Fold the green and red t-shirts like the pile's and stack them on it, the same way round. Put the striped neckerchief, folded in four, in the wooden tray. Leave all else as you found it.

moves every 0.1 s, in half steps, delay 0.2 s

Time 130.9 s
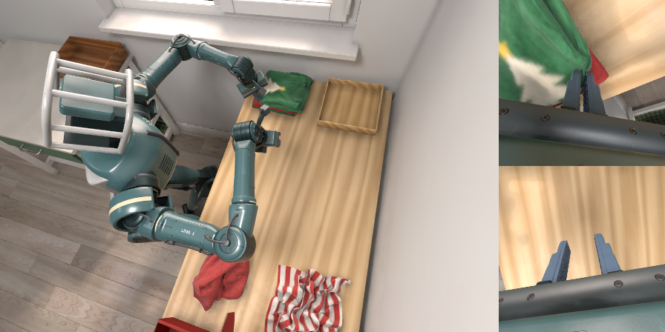C564 R487717372529589535594479474036e463678279 L474747444517598509410520461006e402699480

hold
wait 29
L497500498498500499504
L491500496498500499522
L485500494
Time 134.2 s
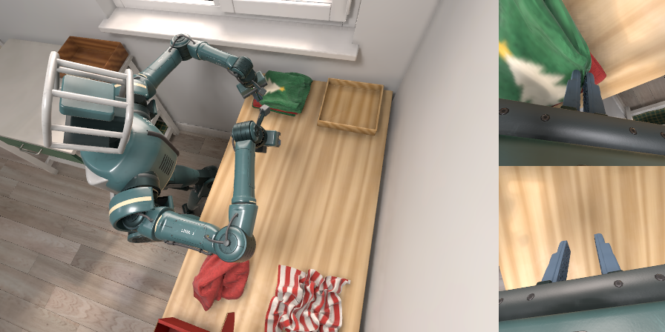C564 R487717372529589535594479474036e463678279 L474747443517598509410519460006e402699480

L480496491500500500523
L473492486
L470484487503502500500
L474474492507510497500
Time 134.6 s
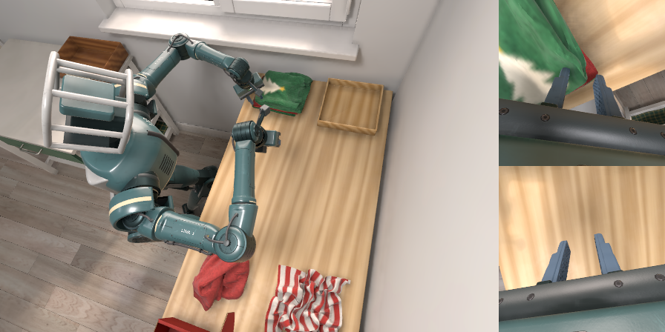C564 R487717372529589535594479474036e463678279 L470746442517598509410519460040e400699482

L482466497511520498500
L487462501512524496500
L489460502512524496500
L489462502513524499500
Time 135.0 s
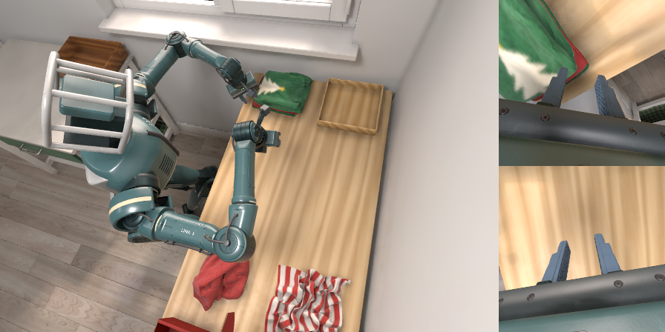C564 R487717372529589535594479474036e463678279 L465740440520597512407523470040e398697483

L489466502512526501500
L491470503512526501500
L489470505513526502500
L489470505513526502500
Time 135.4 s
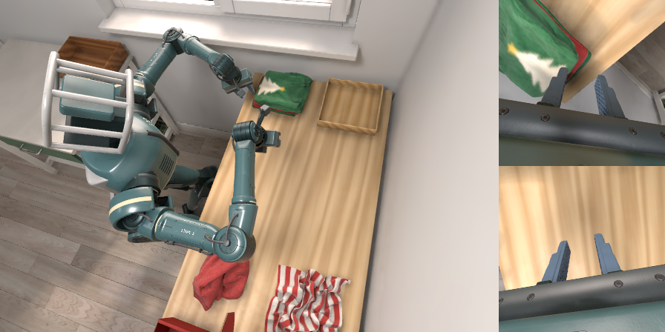C564 R487717372529589535594479474036e463678279 L463733441525595517404526490040e397693484

L489472505513526499500
L489474505513526499500
L489474505512526501500
L491476506512526501500
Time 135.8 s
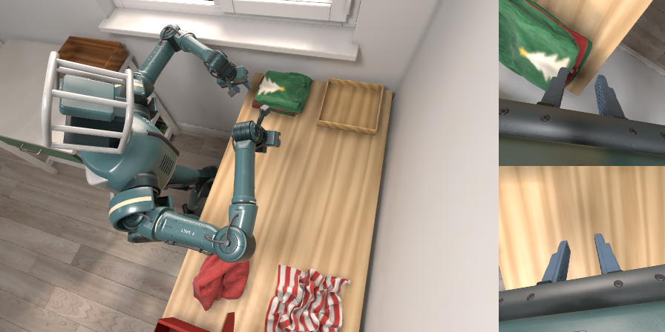C564 R487717372529589535594479474036e463678279 L461727442528594521404526512040e395690485

L491478506512524501500
L493482507512522501500
L494488505509520501500
L495492504507514500500
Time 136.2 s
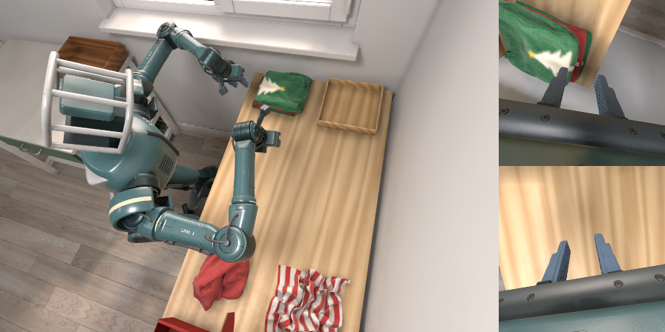C564 R487717372529589535594479474036e463678279 L459721443532592523408524532040e393688486

L498494503504508501500
L499496502
L500498500500502500500
L500500500
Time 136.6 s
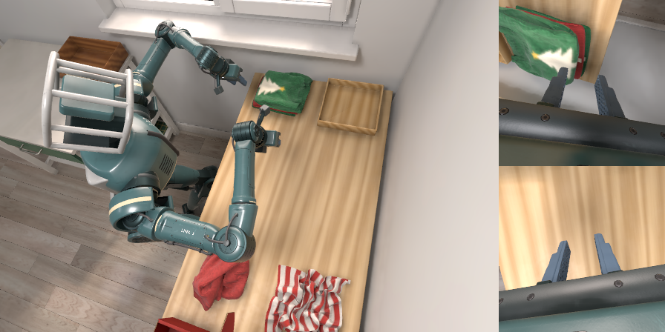C564 R487717372529589535594479474036e463678279 L458720444534591524412522541040e391687486

hold
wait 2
R500494500 L500496500e501492498
R500482500e500482500 L500484500e500478500
R500468500e500466500 L500468500e500464500
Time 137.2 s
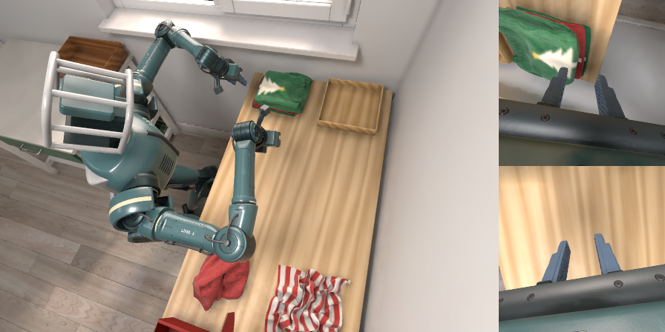C564 R487717372529589535594479474036e463678279 L458720444535591524412522542040e391687486

R500456500e500454500 L500454500e500452500
R500446500e499450502 L500446500e501448498
R500444500e499452502 L500446500e503452500
R500450500e500456500 L500452500e503456500
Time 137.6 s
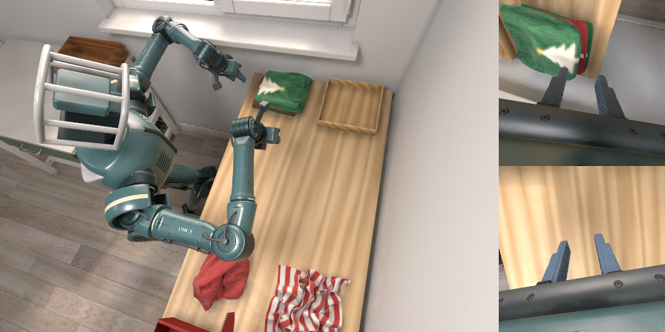C564 R487710372529589535594479474036e463671279 L458713444535591524412522542040e390680486

R500456500e500456500 L500456500e501456498
R500466500e500460500 L500464500e500460500
R500480500e501470498 L500478500e500470500
hold
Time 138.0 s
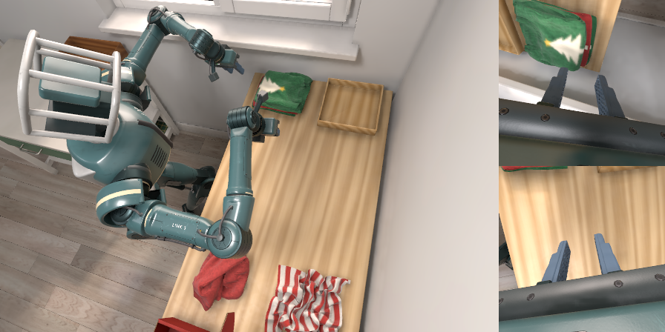C564 R487699372529589535594479474036e463661279 L458702444535591524412522542040e391670486

hold
R501500498
hold
R500498500
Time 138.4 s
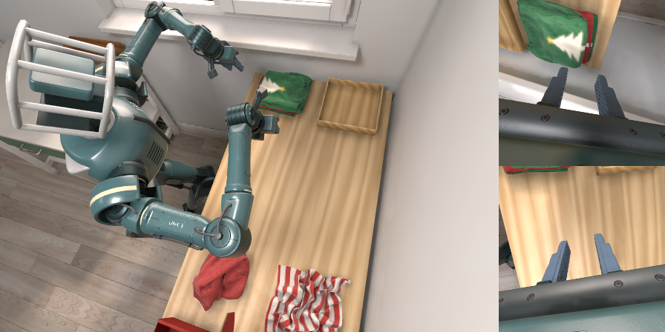C564 R487697372529589535594479474036e463658279 L458700444534591524412522542040e390666486

B500501497
B501502487
B502504473
B504506459
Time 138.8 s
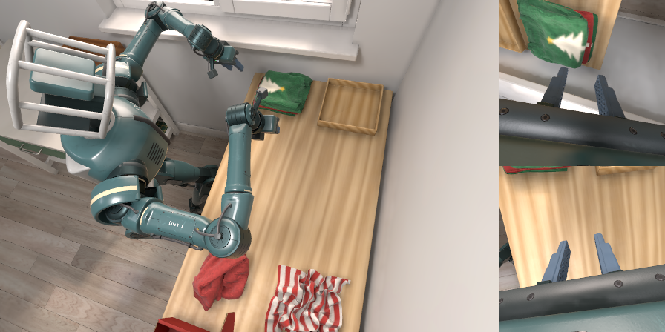C564 R487697372529589535594479474036e463658279 L458700444535591524412522542040e391666486

B505508447
B506509437
B507510431
B508511426
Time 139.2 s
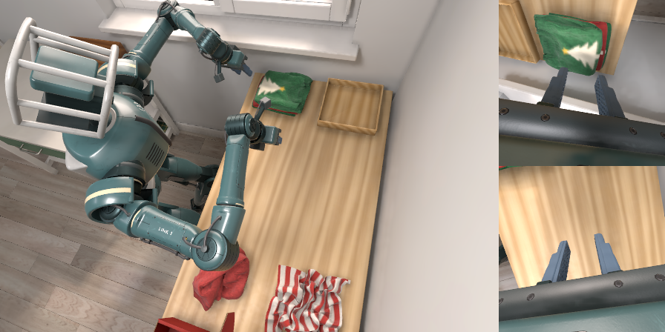C564 R489697360533589531591479464036e455658271 L468700436537591520417523551040e406666485

B508511425
B507511426
B507510430
B506509437
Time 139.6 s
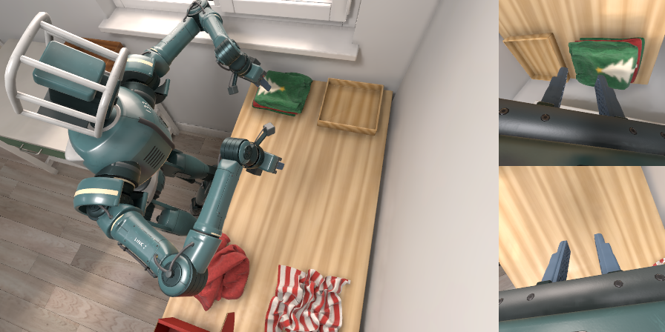C564 R489697339539589524581479445036e436658259 L485700417540591512430522568040e435666478

B505508447
B504506459
B503504472
B501502487
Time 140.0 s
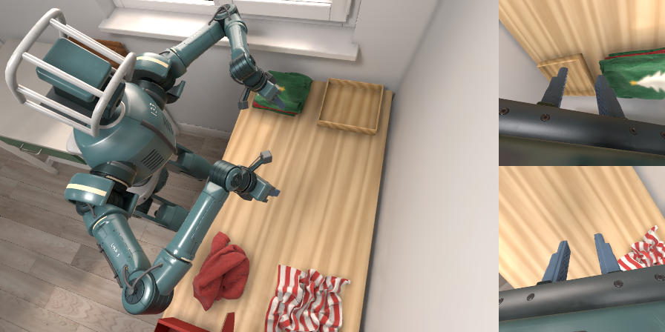C564 R485697320543589516569479431036e418658251 L496700397542591504444522580040e458666467

hold
hold
hold
hold
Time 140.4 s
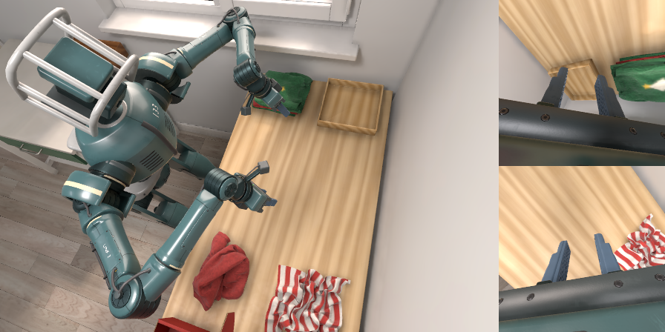C564 R483697315543589514565479427036e413658250 L498700391542591502449522583040e464666464

R491500492499500502500 L490500490499498502500
R482500480499500504500 L477502477497496505500
R470502467499500509500 L463502462495496507500
R461504458498500510503 L454504454493494510500
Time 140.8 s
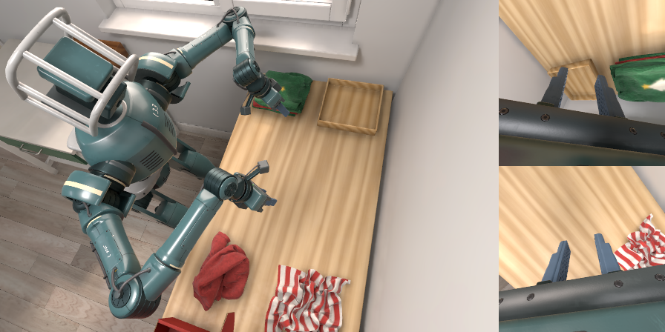C564 R483697315543589513566479427036e413658250 L497700391542591502448523582040e464666463

R455508452495500514500 L448508445492494511500
R453510448495500514500 L443512438493492514500
R452512447495500514500 L442514436493492514500
R452516447495500514504 L444514437491492513503
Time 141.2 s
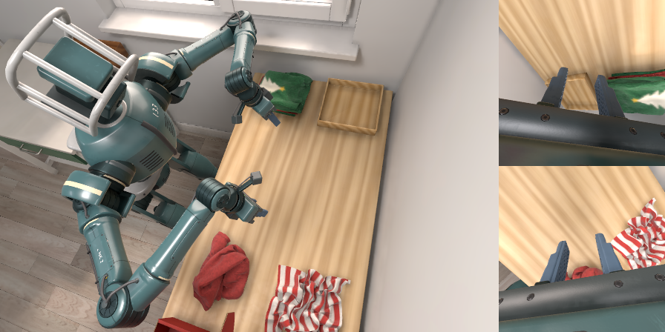C564 R475698306536592512567483428039e406658245 L488701382536593499443523579040e469666456

R452518447494500515500 L446516438489492512500
R453520448494502515500 L446520438491492513500
R453522448494502515500 L449522437491492513500
R455524449495500514503 L451522437491492513500e514508444
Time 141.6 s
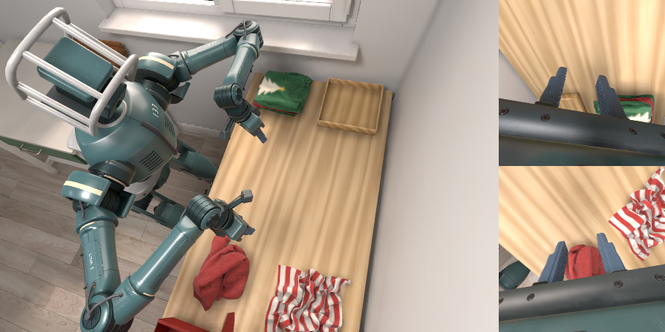C564 R464701295527596509568487428043e397660240 L476704368526596495436521574043e474667444

R457526450495500514500 L453524438491492513500e512510448
R457526450495500514500 L453526438491492513500e511516446
R457528450496500517500 L456528438490492515500e505518447
R457528450496500517503 L457526439490492515500e505520447
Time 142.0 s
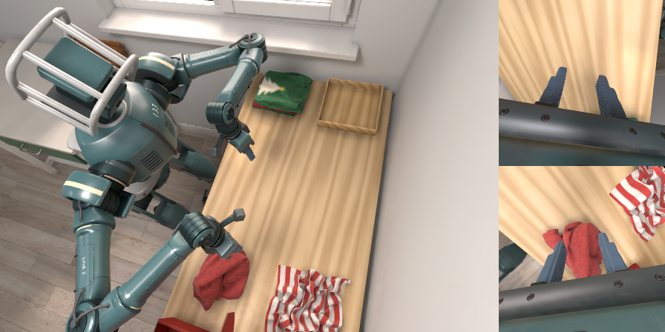C564 R455706285517598505569492428046e388663236 L465708355517598490430519569043e477669431

R458530451495500514500e466512493 L460528438491494513500
R460528453495502514500e466506493 L461526437491494513500
R460532453494502513500e461506493 L463530438492492511500
R463532452493500510500 L467532438492492511500
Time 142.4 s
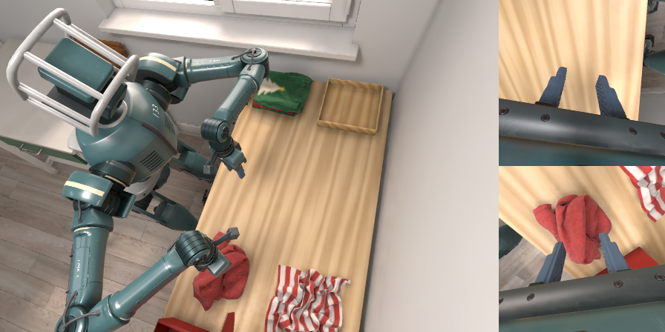C564 R445712274506600502570497428049e379666234 L455714342508599485424516563043e478673419

R463534455494500508500 L467534438492492511500
R462540457494500508500 L467536438493494510500
R463546455494500505500 L467542438495494511500
R464550453494500505500 L469546439495494511500
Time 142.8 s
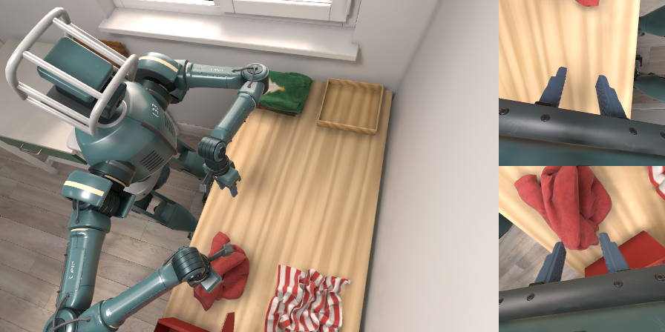C564 R437719264498600498569500428049e371668233 L447721328500598480419512558043e477679408

R465554456494500505500 L471550441493492510500
R466556457494500505500 L471552441493492510500
R466560457493500507500 L472554442494494513500
R466560457493500507500 L474554443494494513500
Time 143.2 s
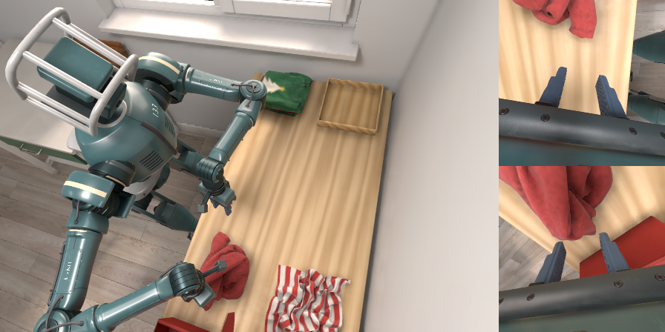C564 R429730255494600494569500428049e363671232 L440731315493597476416507553043e474686397

R472554463495500507500 L479550449494494508500
R477546470497500505500 L482542456495494507500
R483536479496500502500 L488532468495496507500
R489524488 L492522480
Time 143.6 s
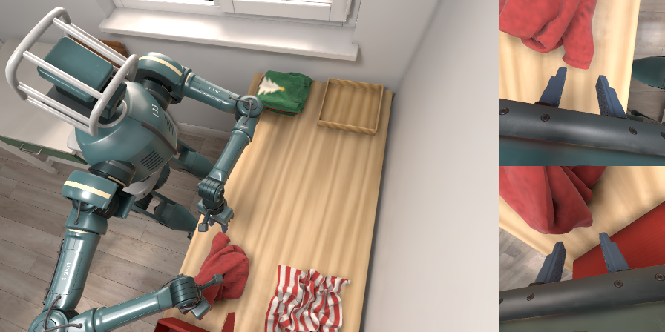C564 R422742246489599490569501428049e358673233 L435742303487595472413502549043e469694389

R495510494 L497510491499498502500
hold
hold
hold
